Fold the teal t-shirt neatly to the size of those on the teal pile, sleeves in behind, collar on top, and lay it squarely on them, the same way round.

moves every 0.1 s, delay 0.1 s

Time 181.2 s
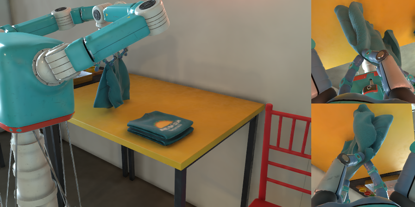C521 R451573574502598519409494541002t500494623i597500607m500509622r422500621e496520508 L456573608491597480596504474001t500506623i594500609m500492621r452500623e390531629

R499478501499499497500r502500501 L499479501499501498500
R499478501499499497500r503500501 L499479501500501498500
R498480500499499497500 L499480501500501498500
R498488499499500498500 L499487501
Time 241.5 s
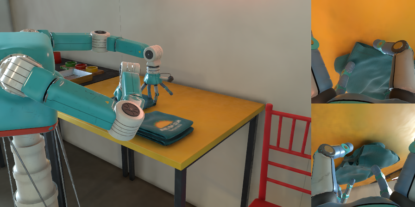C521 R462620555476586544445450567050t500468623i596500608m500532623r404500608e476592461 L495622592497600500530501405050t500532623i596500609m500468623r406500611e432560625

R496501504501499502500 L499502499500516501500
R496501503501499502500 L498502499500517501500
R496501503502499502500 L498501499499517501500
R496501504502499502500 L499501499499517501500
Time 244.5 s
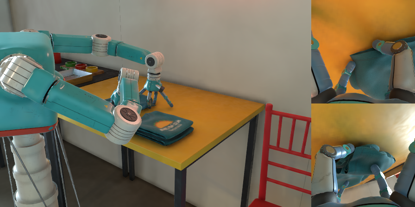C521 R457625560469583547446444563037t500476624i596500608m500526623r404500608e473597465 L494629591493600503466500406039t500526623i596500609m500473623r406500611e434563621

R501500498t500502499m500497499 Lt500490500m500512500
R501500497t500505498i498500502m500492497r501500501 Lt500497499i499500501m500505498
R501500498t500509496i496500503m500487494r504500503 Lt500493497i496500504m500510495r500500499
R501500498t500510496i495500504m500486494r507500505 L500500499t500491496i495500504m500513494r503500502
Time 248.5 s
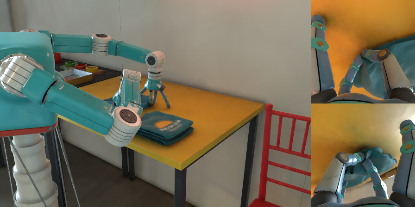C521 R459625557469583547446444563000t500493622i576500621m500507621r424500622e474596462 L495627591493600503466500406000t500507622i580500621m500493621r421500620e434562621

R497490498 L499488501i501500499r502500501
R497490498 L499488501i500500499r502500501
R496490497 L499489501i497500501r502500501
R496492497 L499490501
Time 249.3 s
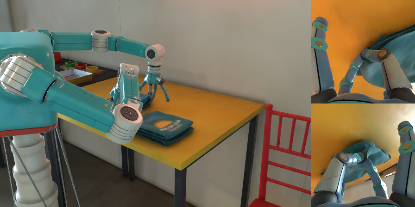C521 R457619556469583547447444563000t500493622i575500622m500507621r425500622e475594461 L495621592493600503466500406000t500507622i575500622m500493621r424500622e434559622

hold
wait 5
R498499500e508484496
Re516465493
Re518456494
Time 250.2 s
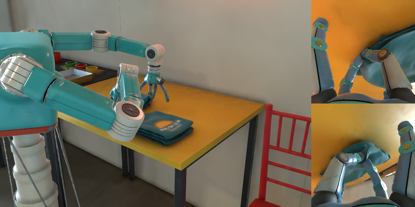C521 R457620556469583547446444563000t500493622i575500622m500507621r425500622e478587460 L495621592493600503466500406000t500507622i575500622m500493621r424500622e434559622

R499498500e515455497
Re512455500
Re509456503
R499499499500499501500e507455504
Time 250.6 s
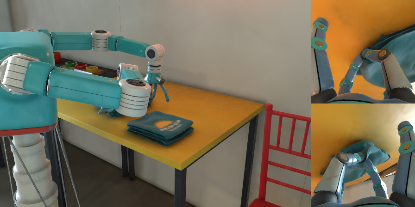C521 R457620556469583547447444563000t500493622i575500622m500507621r425500622e484568460 L495621592493600503466500406000t500507622i575500622m500493621r424500622e434559622

Re504457508
R499498500e501460511
Re499461512
Re497461514 Le500500500
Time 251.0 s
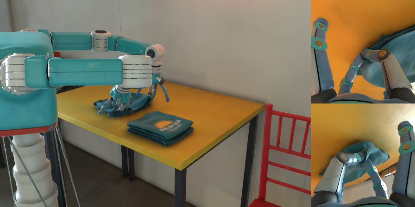C521 R457619556468582547447444563000t500493622i575500622m500507621r425500622e485550464 L495621592493600503466500406000t500507622i575500622m500493621r424500622e434559622

Re495463514
Re493466516
R498499500e492471517
R498499500e492474515
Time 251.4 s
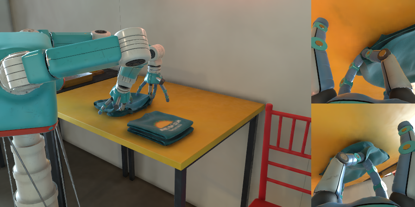C521 R457619556468582547447444563000t500493622i575500622m500507621r425500622e483538469 L495621592493600503466500406000t500507622i575500622m500493621r424500622e434559622

Re492479514
Re492481513
Re492483512
Re492485512
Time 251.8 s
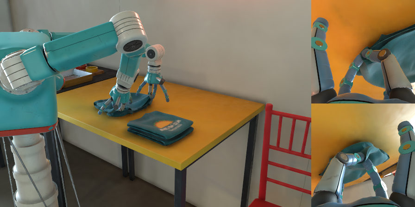C521 R457619556469582547446444563000t500493622i575500622m500507621r425500622e479527476 L495621592493600503466500406000t500507622i575500622m500493621r424500622e434559622

Re492487512 L499498500
R497495500499501499500 L498493503500500499500
R495490500498501498500 L497488508499500498500
R494487499497501498500 L497485511
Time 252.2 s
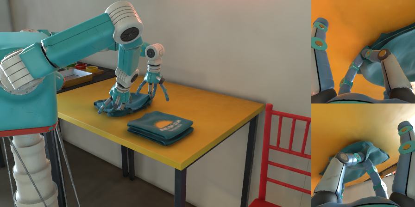C521 R456618556470584546446445564000t500493622i575500622m500507621r425500622e475520481 L495619594494600502466500406000t500507622i575500622m500493621r424500622e433557625

R493487499496501498500 L497485511499500498500
R494487499496501498500 L497485510
R494486499497502497500 L497485511500500498500
R494486499497502497500 L497485511500500498500
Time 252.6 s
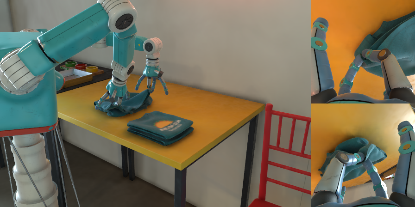C521 R454612556474587542446450568000t500493622i575500622m500507621r425500622e470512484 L494613599497600501466500406000t500507622i575500622m500493621r424500622e430554630

R494487499497501498500 L496485511
R494487500496501498500 L496485511499500498500
R494487500497501498500 L497486510
R491486501498501498500 L495486511500500498500
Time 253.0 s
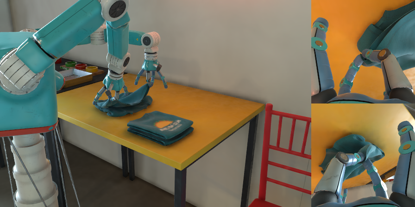C521 R452607556477589538446456571000t500493622i575500622m500507621r425500622e464505486 L493607604499600500466500406000t500507622i575500622m500493621r424500622e428551634

R488486503499501499500 L492486510500500498500
R487486505500502500500 L491485510500500498500
R487486506 L491486510500500498500
R487486505500501500500 L491486509
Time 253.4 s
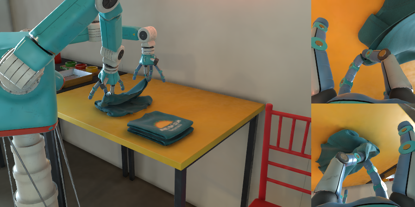C521 R447602558479590538447456573000t500493622i575500622m500507621r425500622e459500488 L490602608502600500466501406000t500507622i575500622m500493621r424500622e423548640

R487486505500501500500 L491486509500500498500
R487486505 L491485510
R487486505500501500500 L491485511500500498500
R487486505500502500500 L491485510500500498500
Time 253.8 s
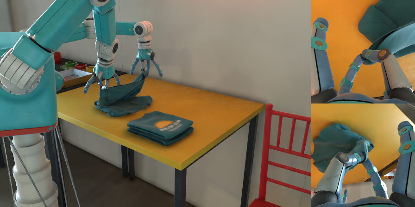C521 R443597560479590539448456573000t500493622i575500622m500507621r425500622e455497489 L487597612505600500466502406000t500507622i575500622m500493621r424500622e420546644

R487487505 L490486510500500498500
R487489506501501501500 L489488510500500498500
R487491508502501502500 L488491510501500498500
R486492509503501503500 L487493510501500498500
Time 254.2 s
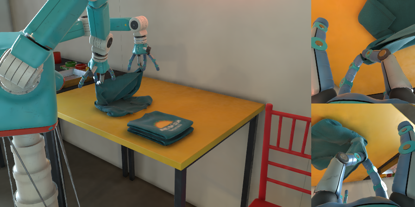C521 R438592563479589540450455574000t500493622i575500622m500507621r425500622e451493490 L483592617508600500466503406000t500507622i575500622m500493621r424500622e415544649

R486493509503501503500 L486493510500500498500
R486494508503501503500 L486492510500500498500
R486493509503501502500 L487492510501500498500
R486493509503501502500 L487493510501500498500
